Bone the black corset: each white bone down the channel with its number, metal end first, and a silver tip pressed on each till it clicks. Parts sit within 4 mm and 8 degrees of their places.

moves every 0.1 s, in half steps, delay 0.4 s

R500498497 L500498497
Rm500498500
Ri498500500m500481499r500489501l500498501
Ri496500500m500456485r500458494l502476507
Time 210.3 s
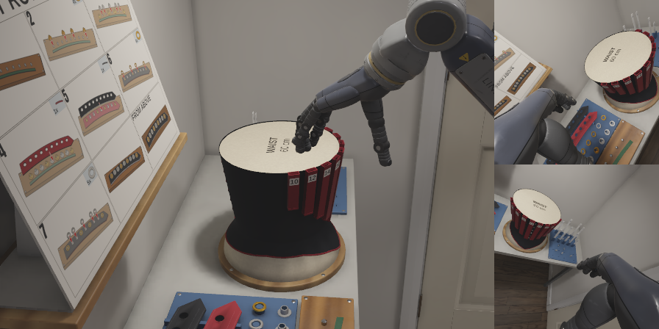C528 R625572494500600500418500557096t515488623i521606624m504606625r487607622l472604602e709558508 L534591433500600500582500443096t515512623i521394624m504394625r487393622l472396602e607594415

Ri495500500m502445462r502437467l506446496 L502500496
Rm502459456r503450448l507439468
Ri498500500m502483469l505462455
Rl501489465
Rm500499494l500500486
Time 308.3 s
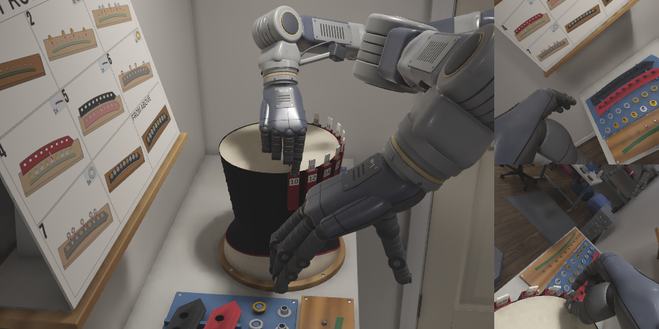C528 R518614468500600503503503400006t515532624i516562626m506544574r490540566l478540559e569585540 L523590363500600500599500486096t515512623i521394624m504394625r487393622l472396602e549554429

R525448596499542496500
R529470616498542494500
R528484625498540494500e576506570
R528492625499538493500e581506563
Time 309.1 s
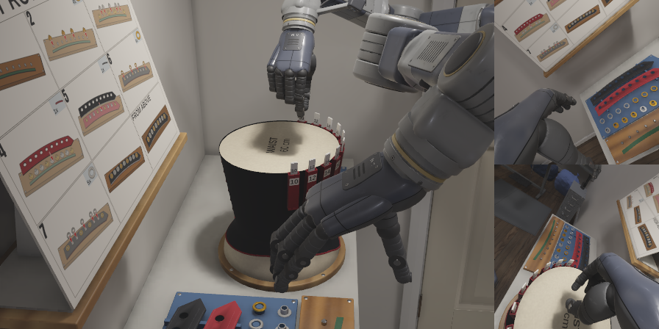C528 R524598497505600500463502407006t515532624i516562626m506544574r490540566l478540559e583581557 L523590363500600500599500486096t515512623i521394624m504394625r487393622l472396602e549554429

R527554608496542495500e578540516
R524572595497542497500e575548506
R520592577497540497500e570556494
R518604563497538497500e561562483
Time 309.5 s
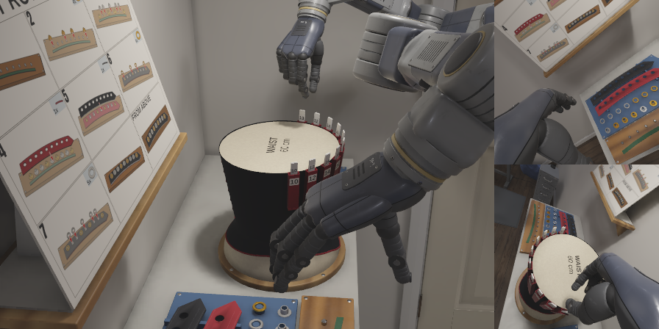C528 R530601524508600496438502422006t515532624i516562626m506544574r490540566l478540559e602584568 L523590363500600500599500486096t515512623i521394624m504394625r487393622l472396602e549554429

R514614545497536497500e555566475
R511620532496534498500e549566468
R509624521497530500500e542566460
R509626514499528498500e534564456
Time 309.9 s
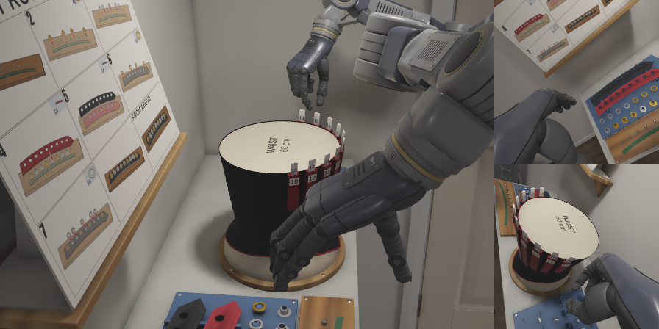C528 R535618543509599490417502444006t515532624i516562626m506544574r490540566l478540559e619595569 L523590363500600500599500486096t515512623i521394624m504394625r487393622l472396602e549554429

R507626505499526498500e527560451
R504618499498524501500e522554451
R505590493500516500500
R505558491500508500500
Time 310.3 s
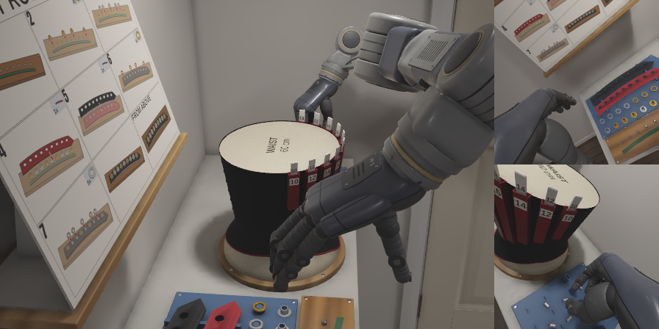C528 R537645550508598484406502466006t515532624i516562626m506544574r490540566l478540559e630609562 L523590363500600500599500486096t515512623i521394624m504394625r487393622l472396602e549554429

R504528492
R502508496501502502500
hold
hold
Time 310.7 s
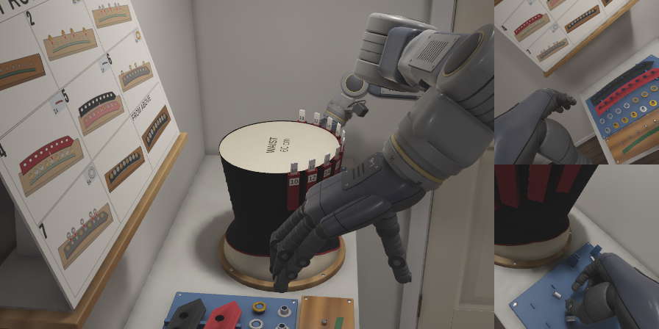C528 R537668550506598482402502481006t515532624i516562626m506544574r490540566l478540559e635621553 L523590363500600500599500486096t515512623i521394624m504394625r487393622l472396602e549554429

hold
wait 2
R502496499
hold
hold
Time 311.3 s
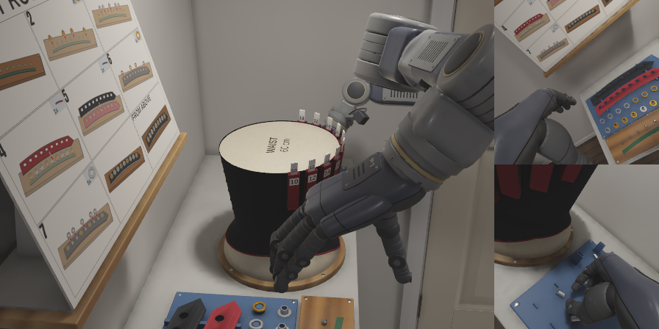C528 R537670549505598482402502482006t515532624i516562626m506544574r490540566l478540559e636623550 L523590363500600500599500486096t515512623i521394624m504394625r487393622l472396602e549554429

hold
R503510487500502500500
R502522477500504500500
R502528480
R503526487502502499500
R502516493
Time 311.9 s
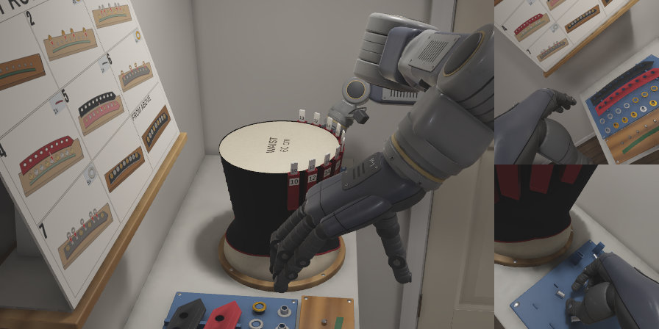C528 R537670549505598482402502482006t515532624i516562626m506544574r490540566l478540559e636623550 L523590363500600500599500486096t515512623i521394624m504394625r487393622l472396602e549554429

hold
hold
hold
Rt500505500i500494500
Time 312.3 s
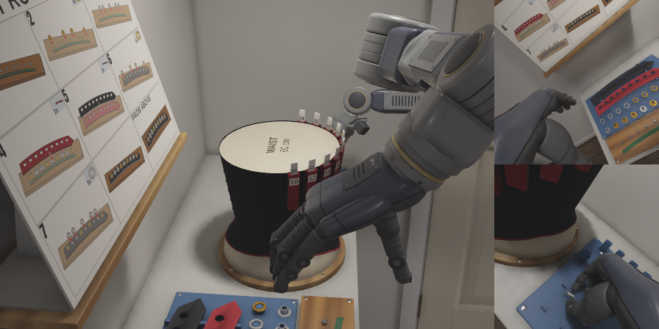C528 R538675546505598482401502484006t515532624i516562626m506544574r490540566l478540559e636625547 L523590363500600500599500486096t515512623i521394624m504394625r487393622l472396602e549554429

hold
Rt500505500i501494500
Rt500504500i501494500
Rt500501499i500497499
Rt501505498i501493497m500500499r500500499l501500499
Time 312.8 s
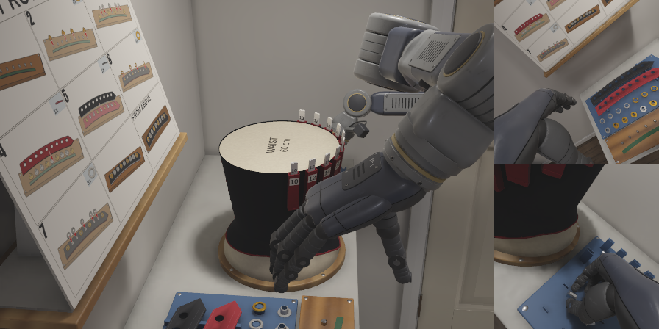C528 R538676545505598482401503484002t515534624i516559626m506544574r490540566l478540559e636626547 L523590363500600500599500486096t515512623i521394624m504394625r487393622l472396602e549554429

R502500499t501510496i502489495m500500497r500500497l501500497
Rt502513496i502493496
Ri501494496m500500497r500500497
Rt502511497i501492497m500500497r500500497l500500498
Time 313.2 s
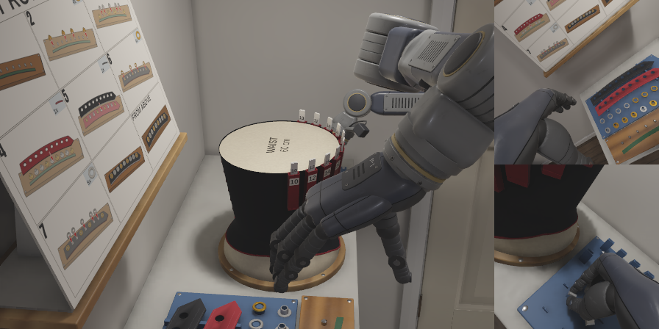C528 R538676545505598482401503484000t515536625i516554626m506544574r490540566l478540559e636626547 L523590363500600500599500486096t515512623i521394624m504394625r487393622l472396602e549554429

R502488499t501508498i501490497m500500497l500500498
R502470499498502501500m500500497r500500497l500501498
R502442499500504503500e506486516
R503410497500510503500t502509497m500500497r500501497l500501498e508480522
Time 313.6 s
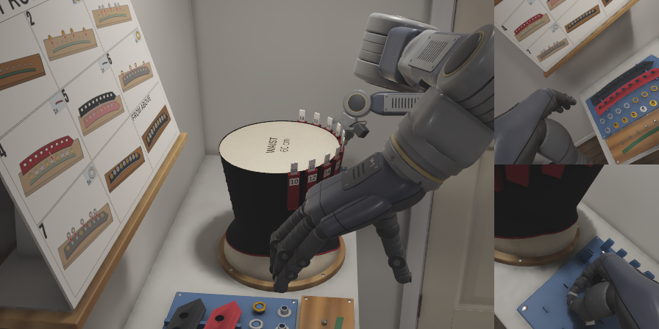C528 R537676545505598482401503484000t515538624i516555625m506544571r490540562l479540556e636626547 L523590363500600500599500486096t515512623i521394624m504394625r487393622l472396602e549554429

R505388496498514504500e509478524
R505380491499514506500e503478523
R506380485499514506500m500500497r499501498l500501498e498476525
R505382481499516506500e493472529
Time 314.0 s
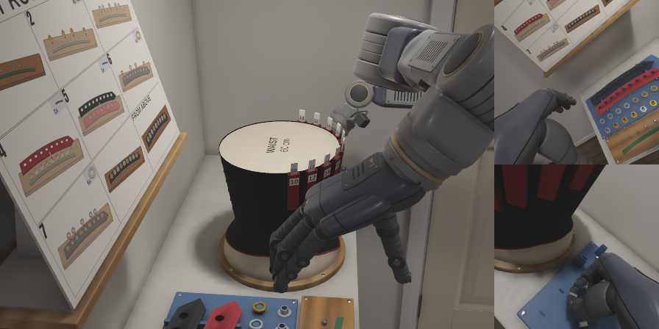C528 R537670545504598482401502486000t515537624i516555626m506544568r491540559l479540554e637624548 L523590363500600500599500486096t515512623i521394624m504394625r487393622l472396602e549554429

R506384472498518507500e486470530
R507386461498518507500e479468531
R509392448501518507500e469466531
R512400436501520507500e457464530
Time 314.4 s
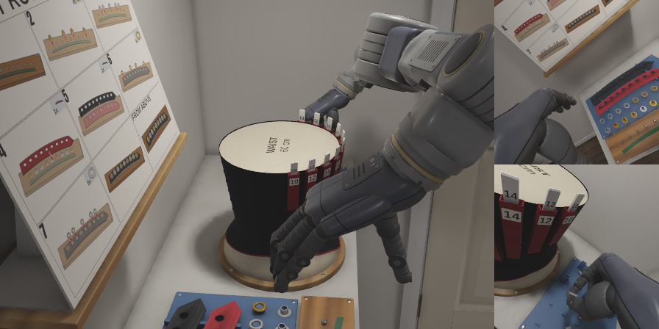C528 R538642543498598482400497498000t515537624i516555626m506544564r490542557l478542552e638620553 L523590363500600500599500486096t515512623i521394624m504394625r487393622l472396602e549554429

R514416419499520508500e445464525
R515436402501520507500e428466520
R515456389499520506500e407466509
R515472384499520506500e384464497
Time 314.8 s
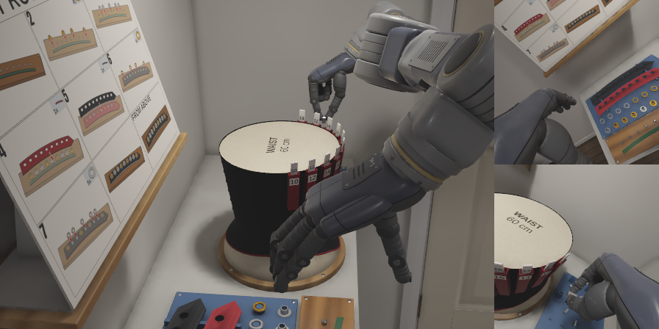C528 R539618534490598483401492512000t515537624i516555626m506544563r490542556l478542551e634613560 L523590363500600500599500486096t515512623i521394624m504394625r487393622l472396602e549554429

R516482381501518507500e364454483
R517486382501518507500e348424473
R513494406499514506500e375412471
R507510442500510503500e428436482
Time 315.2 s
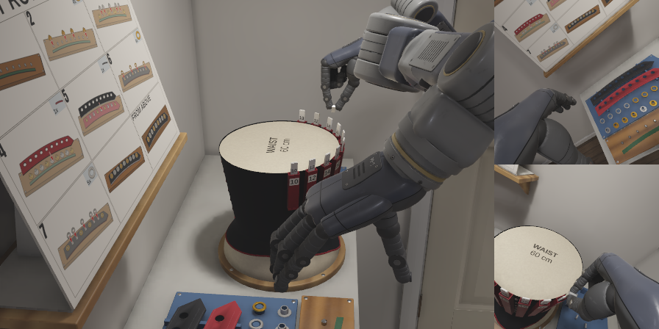C528 R542605513482597485405486526000t515537624i516555626m506544563r490542556l478542551e619605564 L523590363500600500599500486096t515512623i521394624m504394625r487393622l472396602e549554429

R502514475e472468492
R503508495e496488498
hold
R503500500
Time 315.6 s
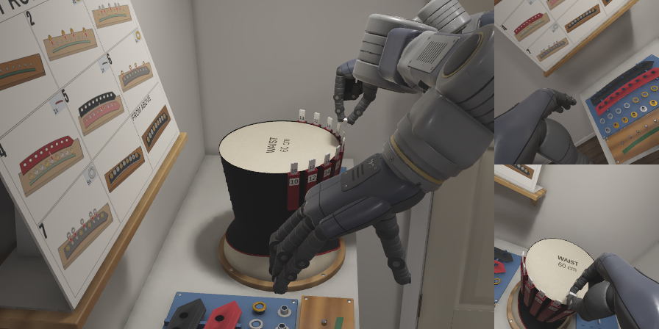C528 R544603491476596489409481537000t515537624i516555626m506544563r490542556l478542551e590591559 L523590363500600500599500486096t515512623i521394624m504394625r487393622l472396602e549554429

hold
hold
R500506500500498500500
R500512500501494502500
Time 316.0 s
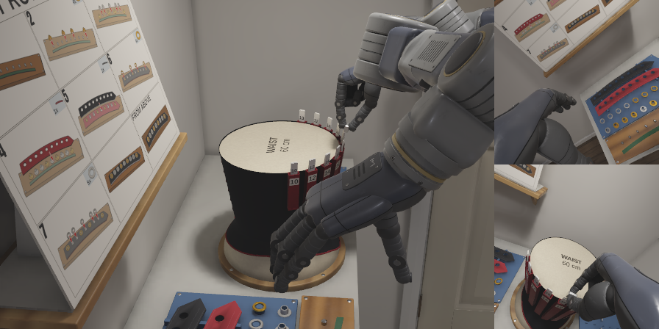C528 R544605490476596489410481538000t515537624i516555626m506544563r490542556l478542551e587586558 L523590363500600500599500486096t515512623i521394624m504394625r487393622l472396602e549554429

R498514501501494502500
R497514500500494500500
R499512498500496500500
R500508500
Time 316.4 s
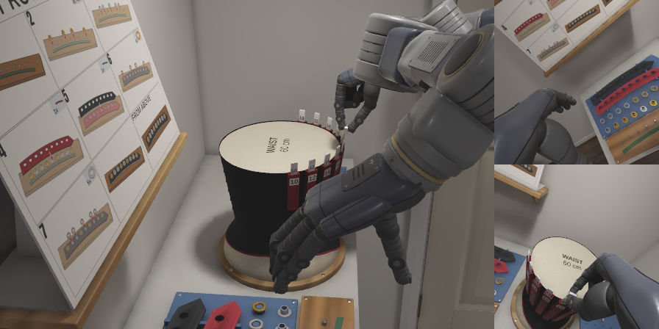C528 R544606489476596489409482538000t515537624i516555626m506544563r490542556l478542551e587587559 L523590363500600500599500486096t515512623i521394624m504394625r487393622l472396602e549554429

R500504500
R502504499
hold
hold
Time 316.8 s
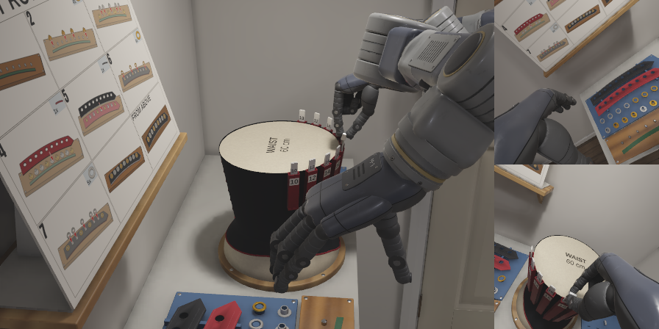C528 R543609490476596488408481534000t515537624i516555626m506544563r490542556l478542551e590589560 L523590363500600500599500486096t515512623i521394624m504394625r487393622l472396602e549554429

hold
R500504500t502515495i503485494m500501500r500501500
R500506500t503521491i504479490
R503510500
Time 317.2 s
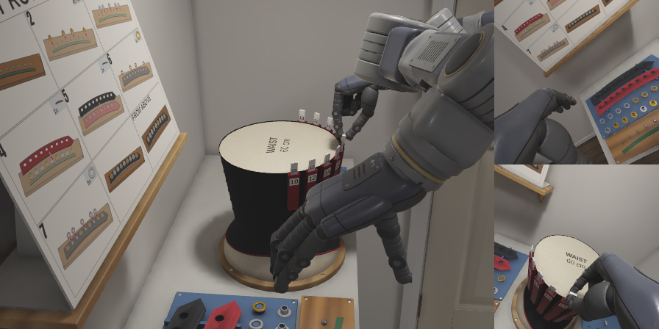C528 R543610490476596488408481534000t515537624i516555626m506544563r490542556l478542551e591589560 L523590363500600500599500486096t515512623i521394624m504394625r487393622l472396602e549554429

R502512499t503522491i504478489
R500512500t503521492
R498514501
R500514500
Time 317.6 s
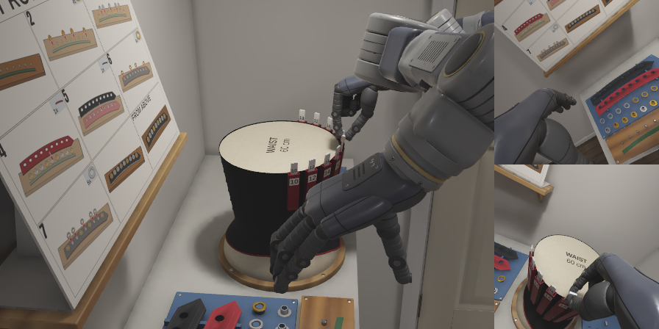C528 R543610490476596488408481534000t515538624i517554626m506545563r490542556l478542551e591589561 L523590363500600500599500486096t515512623i521394624m504394625r487393622l472396602e549554429

hold
hold
hold
R500504500t503518493i504481492m500500499
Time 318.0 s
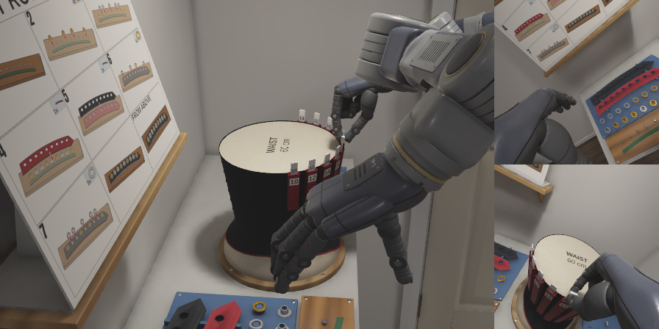C528 R543611490475596488408480534000t515538624i516554625m506545563r490543556l478542551e592590561 L523590363500600500599500486096t515512623i521394624m504394625r487393622l472396602e549554429

R503498500t502515495i503484494
Rt502514495i502486494
Rt502513496i502487495
Rt502512496
R503500497t502511496i502488496
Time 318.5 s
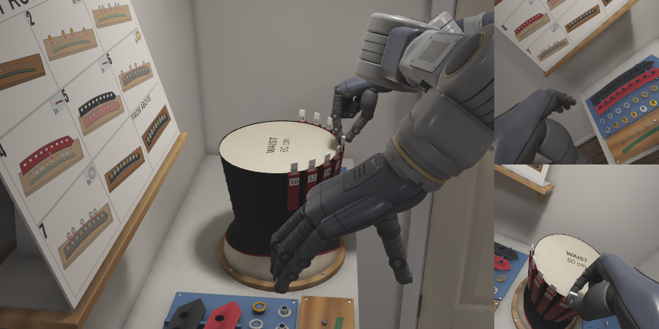C528 R543611490476596488408481534000t515538624i516554625m507545563r490543556l478542551e592590561 L523590363500600500599500486096t515512623i521394624m504394625r487393622l472396602e549554429

R502500499i502489496
Rt501508497i501492497
Rt500503499i500497499
Rt500499500i500501500
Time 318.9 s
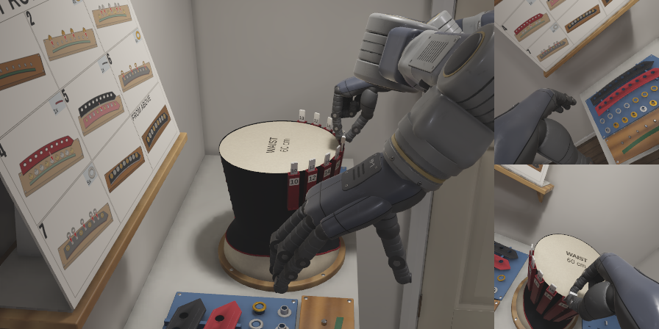C528 R543611490476596488408481534000t515538624i516554625m507545562r490543556l478542551e592590561 L523590363500600500599500486096t515512623i521394624m504394625r487393622l472396602e549554429

Rt500498500i500502500
Rt500497500i499503500
Rt500496500i499504500
Rt500495500i499507500m500499505r500500503l501498502
Rm500499504r500499504l500499503
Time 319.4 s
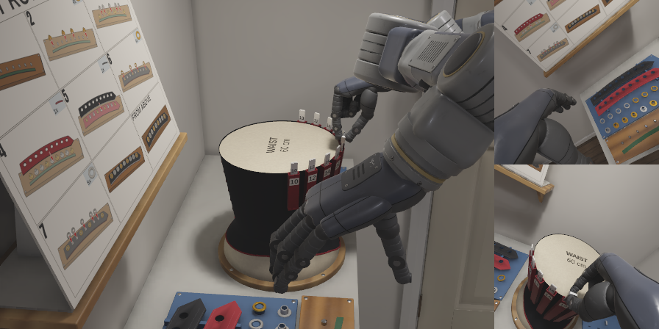C528 R543611490476596488408481534000t515537624i516555626m507545562r490543556l478542551e592590560 L523590363500600500599500486096t515512623i521394624m504394625r487393622l472396602e549554429

Rm500499508r500498507l501498506
Ri500501500m500500504r500499504
R504496499m500501504r500500504l500500502
R506480498m500500502r500500502l500500502e490484500
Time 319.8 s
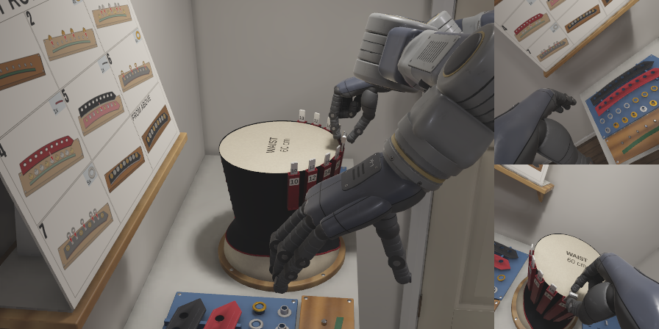C528 R543611490476596488408481534004t515533624i516559626m507545563r490543556l478542551e592590560 L523590363500600500599500486096t515512623i521394624m504394625r487393622l472396602e549554429

R507462502500502500500m500500502r500500502e484470500
R505450525502510496500m499500502r500500502l501499502e492446512
R499452552502518493500t500502501i500498500m499500503r500499502e517424530
R489480581501524492500t501503500i501495499m500500501r500499501e560430551
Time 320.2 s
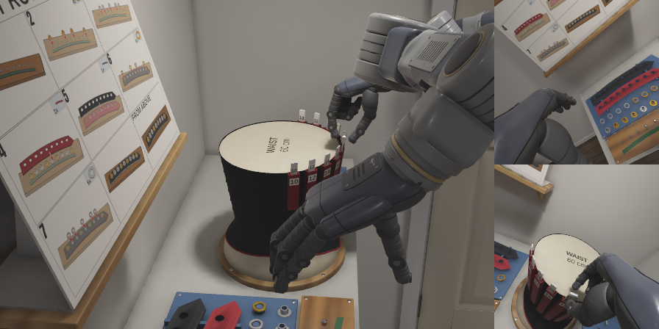C528 R543611490476596488408481534009t515530624i515564626m507544570r490541563l479539557e592590560 L523590363500600500599500486096t515512623i521394624m504394625r487393622l472396602e549554429

R484514604499526493500t500502500i500498500m500500501l500500501e590472550
R484534612499526493500e594512539
R479540610499524493500e582526523
R478544609499524493500e571524514
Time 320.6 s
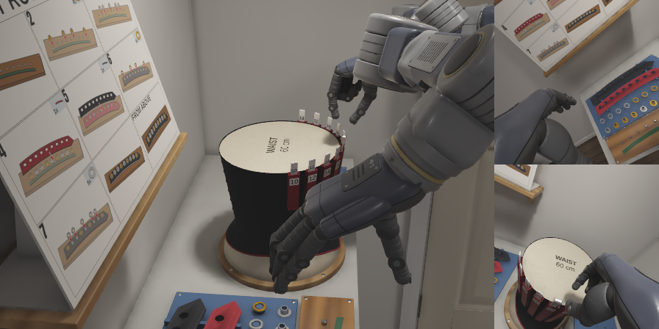C528 R543602495478597491410483540008t515530624i515563626m506544573r490541566l479539559e591579563 L523590363500600500599500486096t515512623i521394624m504394625r487393622l472396602e549554429

R478548606501522494500e562536506
R480548605501522494500e550540501
R482550603501522494500e537530498
R479552603499522493500e524520498
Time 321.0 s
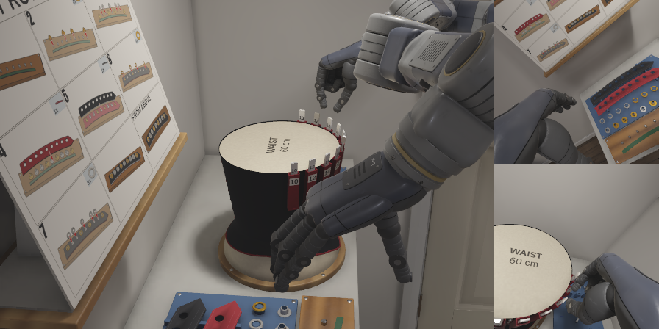C528 R540606516482598494417488555005t515532624i516561626m506544574r490540566l479539560e610578572 L523590363500600500599500486096t515512623i521394624m504394625r487393622l472396602e549554429

R476556600498522494500e512520495
R474562594498522494500e498520494
R471566591499524496500e486520493
R469572585499524496500e474522490
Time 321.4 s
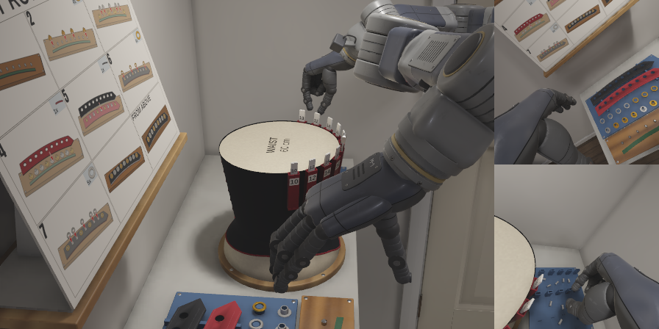C528 R535617539486599496427493568005t515532624i515561626m506544574r490540566l479539560e622585573 L523590363500600500599500486096t515512623i521394624m504394625r487393622l472396602e549554429

R467580576498522494500e463526486
R464588563498522494500e452528483
R461596547499522496500e444532476
R459602526499520496500e436534470
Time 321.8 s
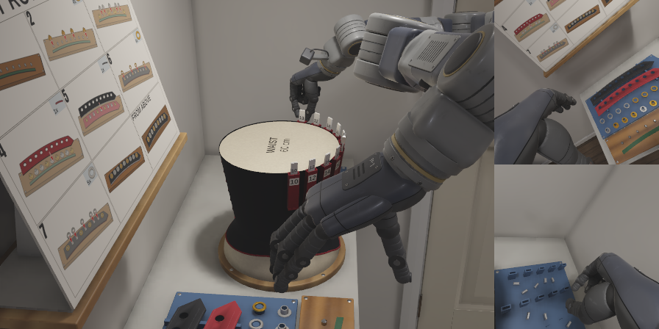C528 R528632564491600496441498581005t515532624i515561626m506544574r490540566l479539560e623589572 L523590363500600500599500486096t515512623i521394624m504394625r487393622l472396602e549554429

R459598507497516497500e434534464
R469576494499510498500e448528468
R480548488501506502500e465518477
R491522489
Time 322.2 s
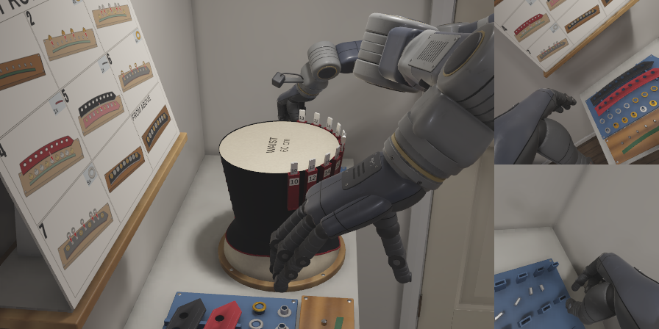C528 R521652579495600495456503590005t515532624i515561626m506544574r490540566l479539560e614595568 L523590363500600500599500486096t515512623i521394624m504394625r487393622l472396602e549554429

R498504494
hold
hold
hold
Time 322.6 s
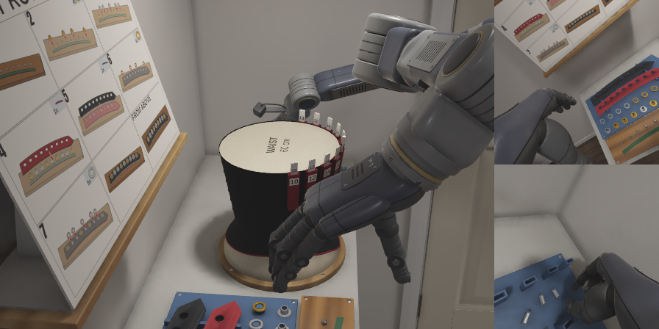C528 R515668580497600493463505593005t515532624i515561626m506544574r490540566l479539560e604601562 L523590363500600500599500486096t515512623i521394624m504394625r487393622l472396602e549554429

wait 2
R502498496
hold
R500498497
hold
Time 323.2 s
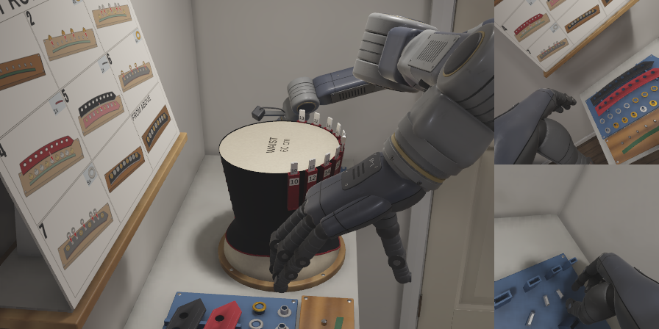C528 R514670580496600494464504593005t515532624i515561626m506544574r490540566l479539560e603601562 L523590363500600500599500486096t515512623i521394624m504394625r487393622l472396602e549554429

hold
R495510497500504500500
R485522494500506500500
R486528493500506500500
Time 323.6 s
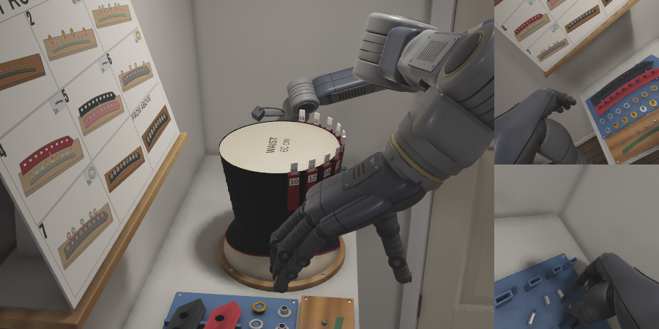C528 R514670579496600494464504593005t515532624i515561626m506544574r490540566l479539560e603601562 L523590363500600500599500486096t515512623i521394624m504394625r487393622l472396602e549554429

R492526496
R497516497
hold
hold
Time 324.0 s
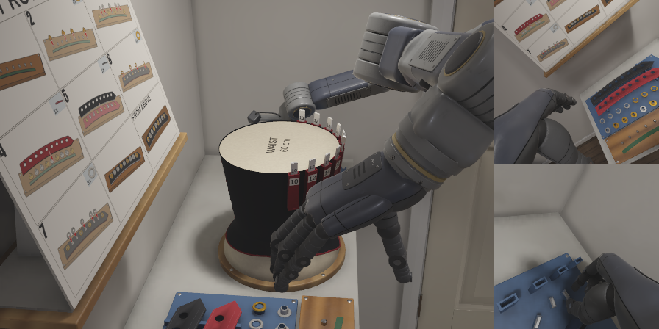C528 R511673579496600494466504594005t515532624i515561626m506544574r490540566l479539560e601602560 L523590363500600500599500486096t515512623i521394624m504394625r487393622l472396602e549554429

hold
hold
hold
Rt500504500i500494500
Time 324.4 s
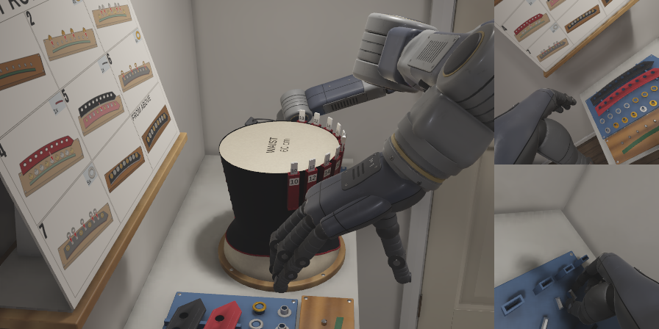C528 R510676578496600494467504594005t515532624i515561626m506544574r490540566l479539560e598603558 L523590363500600500599500486096t515512623i521394624m504394625r487393622l472396602e549554429

hold
Rt500504500i501494500
Rt500504500i501494499
Rt500501500i500497499
Rt501505498i501494498m500500499r500500499l500500499
Rt502510496i502491496m500500497r500500497l501500497
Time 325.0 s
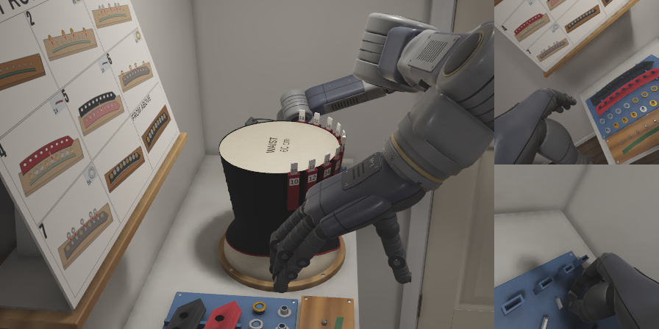C528 R511676578496600494467504594000t515535624i516557626m506544574r490540566l479539560e598603558 L523590363500600500599500486096t515512623i521394624m504394625r487393622l472396602e549554429

Ri502490496
Rt501510497m500500497r500500497l501501497
Rm500500497r500500497l501500497
R502488499m500500497r500500497l500500498
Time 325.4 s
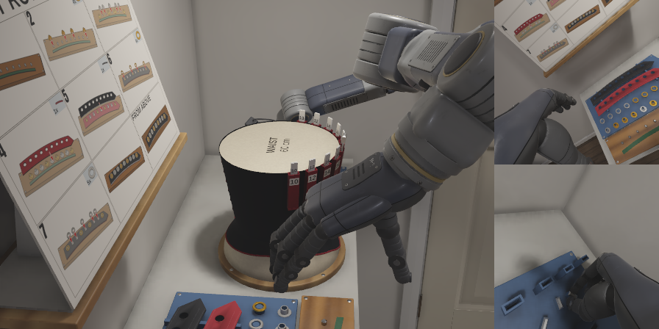C528 R510676578496600494467504594000t515536624i516555626m506544573r490540565l479539559e598603558 L523590363500600500599500486096t515512623i521394624m504394625r487393622l472396602e549554429

R502468499500498500500m500500497r500500497l500500498
R511442488501492502500e516478523
R527418470504482502500m500500497r500501497l500501498e542472535
R543406454506472501500e557472538
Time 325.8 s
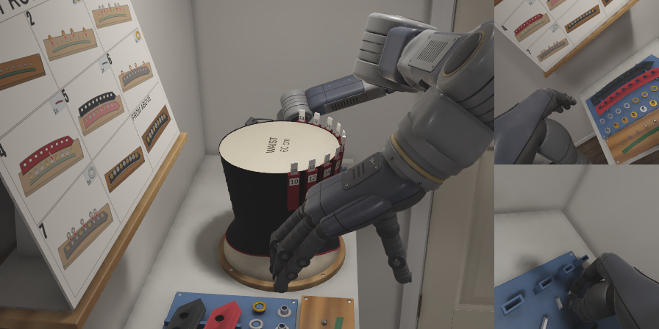C528 R511676578496600494467504594000t515537624i517554625m506544569r490540561l479539555e598603558 L523590363500600500599500486096t515512623i521394624m504394625r487393622l472396602e549554429

R553406441506470501500m500500497l500501498e561476533
R556412433507470502500t502510497m500500497r500501499e560474528
R558414429507468502500e554472525
R555416426504468502500e548472520
